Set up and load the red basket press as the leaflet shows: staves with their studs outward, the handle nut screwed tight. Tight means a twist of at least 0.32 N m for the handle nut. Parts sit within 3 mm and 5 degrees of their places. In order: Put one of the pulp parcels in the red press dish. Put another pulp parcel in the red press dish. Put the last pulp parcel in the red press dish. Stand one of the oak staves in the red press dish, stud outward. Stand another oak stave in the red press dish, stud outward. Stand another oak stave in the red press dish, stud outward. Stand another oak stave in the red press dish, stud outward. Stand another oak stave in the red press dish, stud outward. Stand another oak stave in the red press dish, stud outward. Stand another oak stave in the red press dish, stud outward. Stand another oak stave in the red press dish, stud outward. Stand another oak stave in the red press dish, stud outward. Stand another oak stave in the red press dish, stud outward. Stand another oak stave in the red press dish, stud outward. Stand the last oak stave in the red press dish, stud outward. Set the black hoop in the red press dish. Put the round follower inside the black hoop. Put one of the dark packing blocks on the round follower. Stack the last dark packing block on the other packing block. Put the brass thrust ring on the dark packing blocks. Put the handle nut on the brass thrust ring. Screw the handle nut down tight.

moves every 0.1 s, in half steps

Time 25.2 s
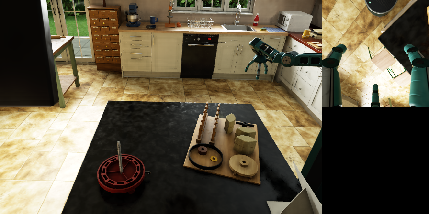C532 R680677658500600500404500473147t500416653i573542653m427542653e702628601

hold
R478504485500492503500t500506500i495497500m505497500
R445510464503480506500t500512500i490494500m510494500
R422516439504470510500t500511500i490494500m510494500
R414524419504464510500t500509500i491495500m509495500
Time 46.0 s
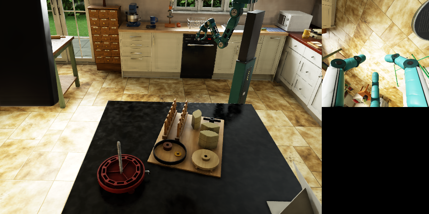C532 R604683924464592518513524404054t500465652i530517652m469518653e661684870

B579504551
B578504550
B579504551
B578504550
B577504550
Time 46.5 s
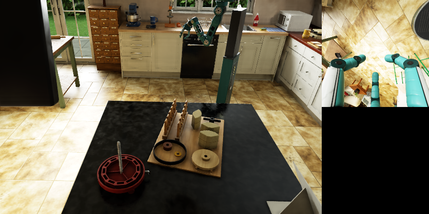C532 R556683930461592511531524408054t500465652i530517652m469518653e623684888

B577504550
B576504549
B574504547
B573504546
B572503545
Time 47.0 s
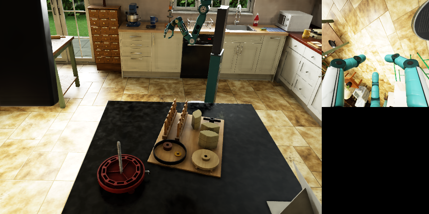C532 R510683927460592503547524415054t500465652i530517652m469518653e584684898

B570503543
B568503543
B566503542
B565503540
B563503538
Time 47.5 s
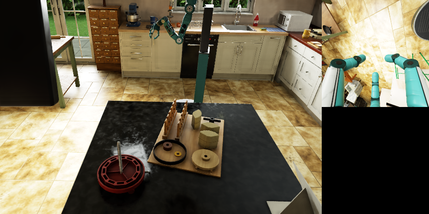C532 R474683919460592497559524423054t500465652i530517652m469518653e547684901

B560502536
B558502535
B555502534
B552502532
B550501529
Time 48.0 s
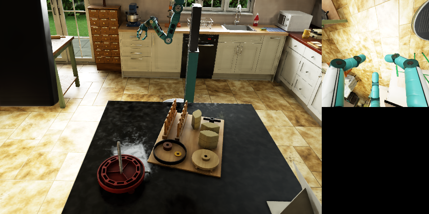C532 R438683904461592491571524433054t500465652i530517652m469518653e517684899

B547501528
B544501527
B541501526
B538501523
B534501521
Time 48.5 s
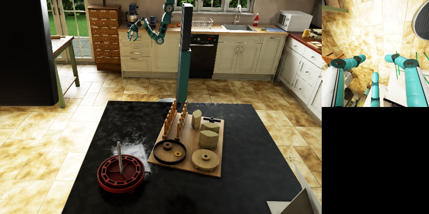C532 R415683892462592487577524441054t500465652i530517652m469518653e494684894

B531500518
R503498503 B528500516
B524500515
B521500514
B517500511
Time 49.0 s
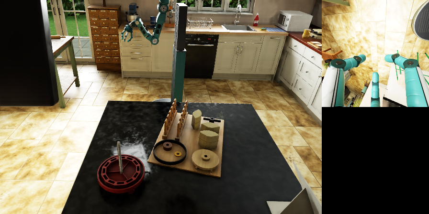C532 R401683883463592485581524446054t500465652i530517652m469518653e480684890

B514500509
B510500508
B507500506
hold
hold
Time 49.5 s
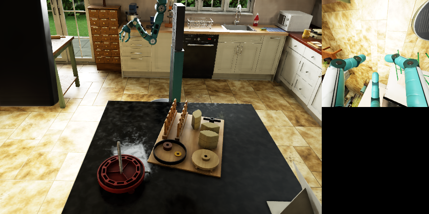C532 R397683880463592484582524447054t500465652i530517652m469518653e475684889

hold
Rt500499501i502501501m499501500 B500500500
Rt500489503i510506503m491505502
Rt500474504i525514504m476514503
Rt500458501i535520501m465520501
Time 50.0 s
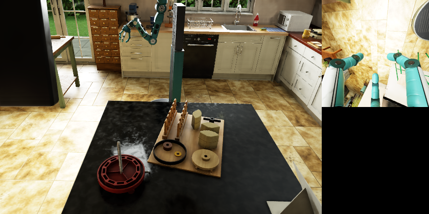C532 R397683880463592484582524447076t500453656i540523655m460523655e475684889

Rt500464497i533519497m467519497
hold
Rt500491497
hold
hold
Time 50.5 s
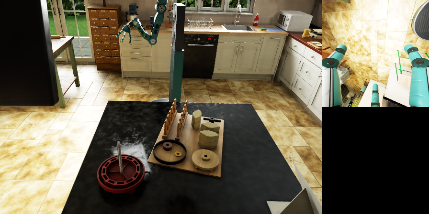C532 R397683880463592484582524447147t500416653i573542653m428542653e475684889

hold
hold
B503500501
Rt500501500 B506500502
B509500504
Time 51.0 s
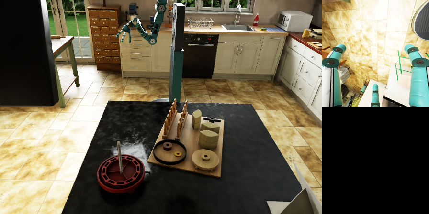C532 R396682880463591484582524448147t500415653i573542653m427542652e474684889

B512500505
B516500507
B520500508
B523500509
B526500511
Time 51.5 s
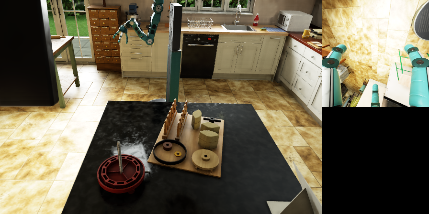C532 R389682876463591483583524450147t500416653i573542653m427542652e466684886

B529500512
B532500514
B536500515
B539501518
B542501519
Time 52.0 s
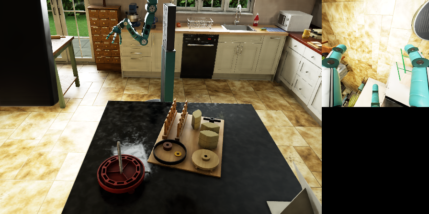C532 R372682865464591481586524455147t500416653i573542653m427542652e449684880

B544501519
B547501519
B550501522
B553501523
B555501524
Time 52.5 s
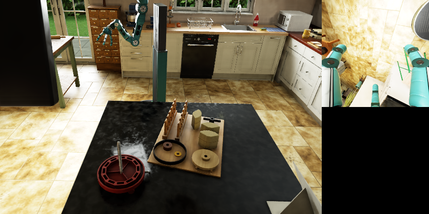C532 R350682850466591478589524461147t500416653i573542653m427542652e426684871

B558501526
B560502527
R500500497 B562502528
B564502528
B566502528
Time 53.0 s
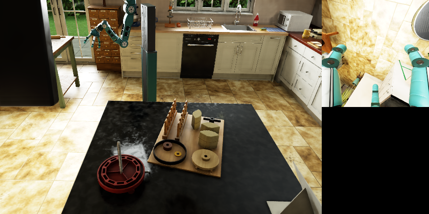C532 R324682827468592475593524471147t500416653i573542653m427542652e397684856

B568502529
B570502530
B571502531
B572502532
B574502532
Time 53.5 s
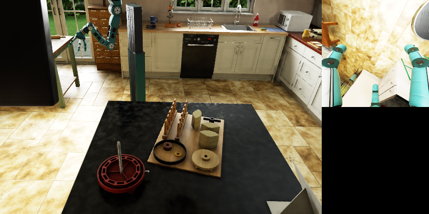C532 R297683798472592472595524481147t500416653i573542653m427542652e366684835

B576503533
B576503534
B577503533
B578502533
B578503533
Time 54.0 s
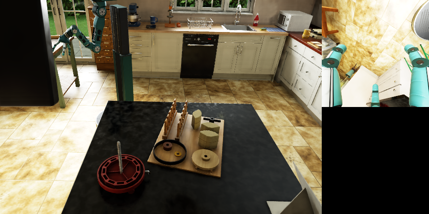C532 R271682763475592468597524493147t500416653i573542653m427542652e335684809

B578503535
B579503534
B580503533
B579503534
B578503534
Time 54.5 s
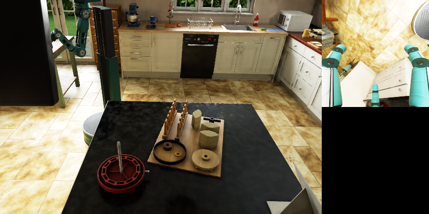C532 R249683724480592465597524506147t500416653i573542653m427542652e307684777

B578503533
B579502533
B578502532
B577503534
B575503534
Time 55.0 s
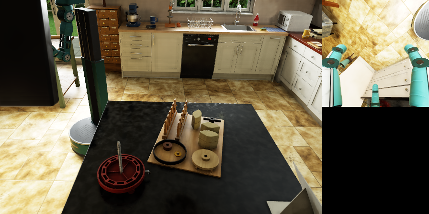C532 R233683683484592463595524518147t500416653i573542653m427542652e284684743

B575502531
B574502530
B572502532
B570502531
B570502529
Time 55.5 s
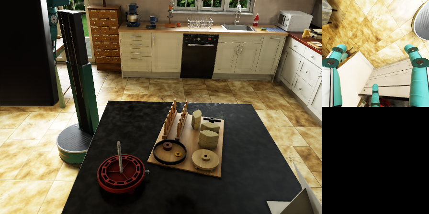C532 R222683643489592461593524529147t500416653i573542653m427542652e266684709

B568502529
B566502528
B563502527
B562502526
B559502525
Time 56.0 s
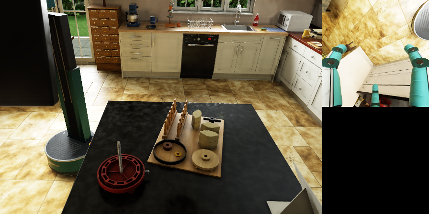C532 R217683606493592460589524539147t500416653i573542653m427542652e253684676

B557501523
B554501522
B552501522
B549501521
B546501519
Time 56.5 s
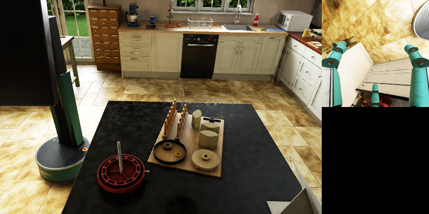C532 R216683576497592460585524547147t500416653i573542653m427542652e246684649

B544501518
R500500503 B541501517
B538501515
B534500514
B532500512
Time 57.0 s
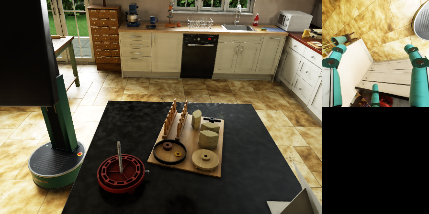C532 R216683553499592460582524552147t500416653i573542653m427542652e241684628

B528500512
B525500511
B522500509
B519500509
B515500508
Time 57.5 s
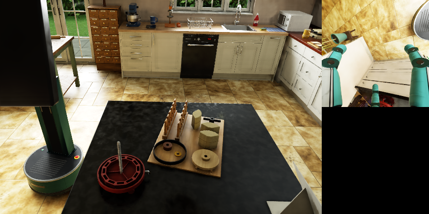C532 R217683541500592460580524555147t500416653i573542653m427542652e239684616

B512500507
B508500505
B505500503
B502500503
B503500506
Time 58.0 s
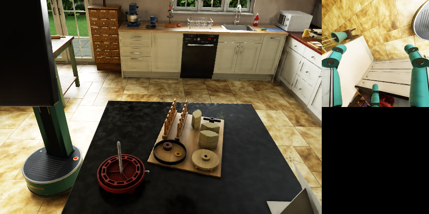C532 R218683535501592460579524556147t500416653i573542653m427542652e239684612

B506500513
B511500521
B515500528
B520501534
R501500496 B524501541
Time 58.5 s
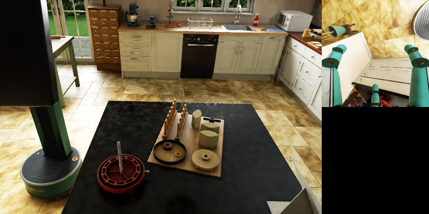C532 R226683528505591460574524563147t500416653i573542653m427542652e241684605

B527501546
R501500499 B530501552
B534502560
B538502566
R503502497 B540503570
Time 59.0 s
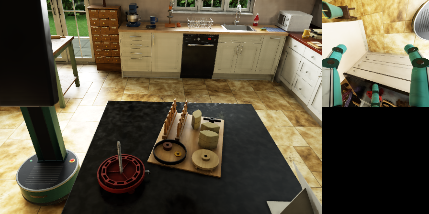C532 R250682509513591462560524576147t500416653i573542653m427542652e249684588

B542503574
B544503578
R503500500 B545503579
B547504584
B548504585
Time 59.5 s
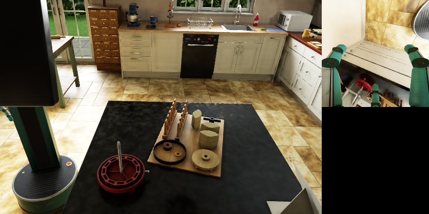C532 R284683494522592466538524589147t500416653i573542653m427542652e265684568

B548504585
B548504585
B548504586
B548504584
B547504583
